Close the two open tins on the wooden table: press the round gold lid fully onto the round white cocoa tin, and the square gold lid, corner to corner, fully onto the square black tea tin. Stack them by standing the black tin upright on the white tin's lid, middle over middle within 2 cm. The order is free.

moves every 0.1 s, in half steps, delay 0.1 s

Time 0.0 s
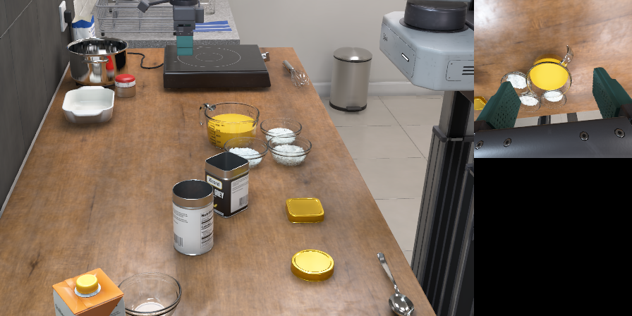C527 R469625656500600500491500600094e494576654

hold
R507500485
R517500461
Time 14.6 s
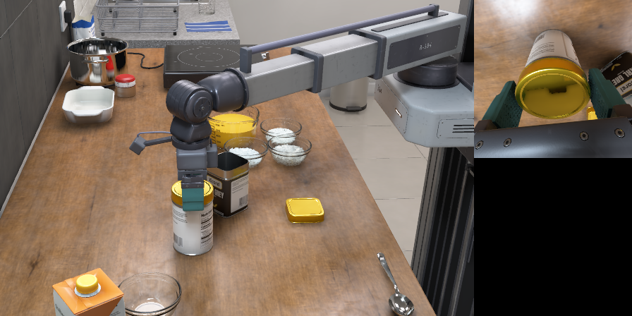C527 R482659527501600500491500600084e500611543

hold
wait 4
R497498498
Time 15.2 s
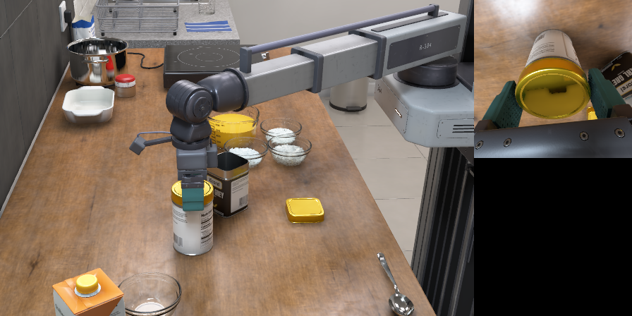C527 R482659527502600500491501600083e500611543

R497492498e500488500
R497488498e500486500
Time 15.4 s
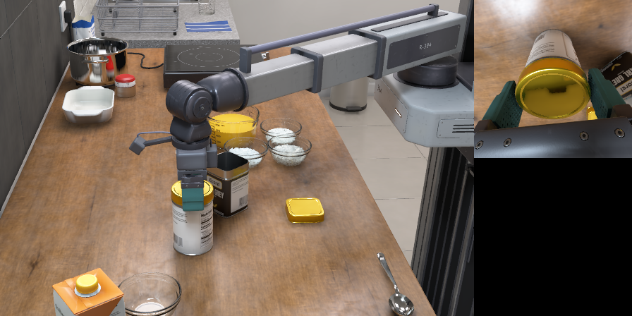C527 R481659527502600500491500600083e500610543

hold
R502496501
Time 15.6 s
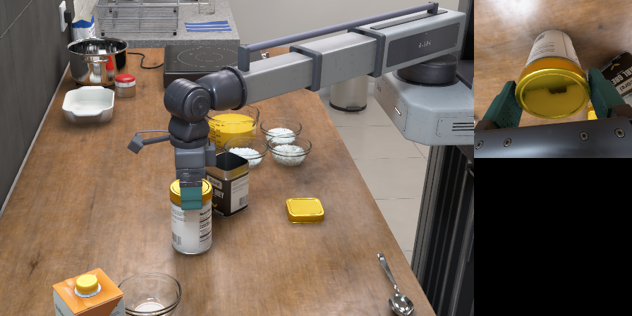C527 R481658527502600500491500600083e499609543

hold
hold
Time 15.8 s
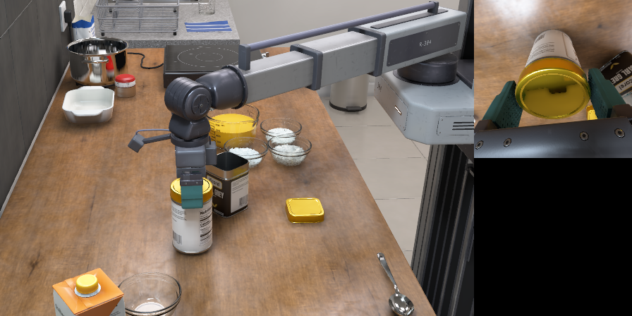C527 R481658527502600500491500600083e500609543

hold
R500502500
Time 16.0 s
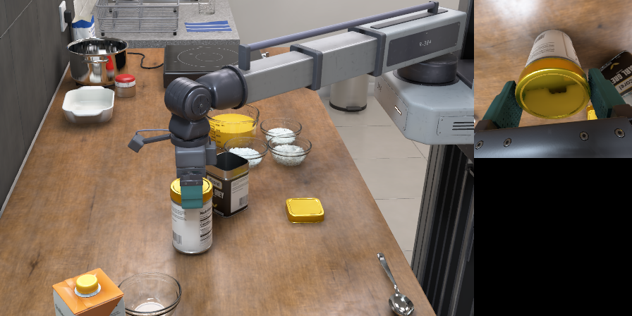C527 R481657527502600500491500600083e500609543

R500508500
R500510500
